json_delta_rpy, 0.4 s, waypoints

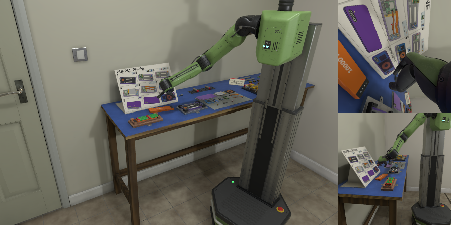R 164 -615 88, -66 5 -75, -33 -91 23, 14, tips 15 27 124, 15 67 125, 7 44 74, -10 40 66. Base. Camera 1289 507 722, -63 -64 -44, -72 69 1

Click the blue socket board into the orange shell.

{"arm": {"position": {"x": 1.0, "y": 0.4, "z": 0.0}, "thumb": {"thumb_x": -0.1, "thumb_y": 0.1, "thumb_z": 0.0}, "index": {"index_x": 0.1, "index_y": 1.0, "index_z": 0.5}, "middle": {"middle_x": 0.0, "middle_y": -0.1, "middle_z": 0.0}, "ring": {"ring_x": 0.0, "ring_y": 0.0, "ring_z": 0.1}}, "base": {"forward": -94.5, "left": 3.4, "turn_left": -4.1}}
